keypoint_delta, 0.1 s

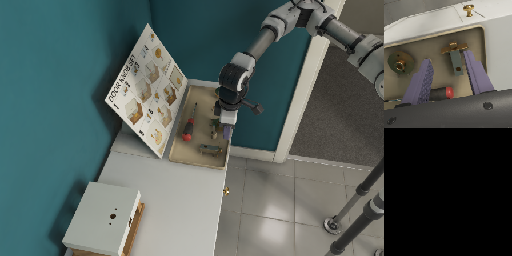R 104 798 664, 0 100 0, -19 0 -98, 42. Base. Camera 926, -1 76 65, 100 1 0

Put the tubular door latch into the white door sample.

R498511499
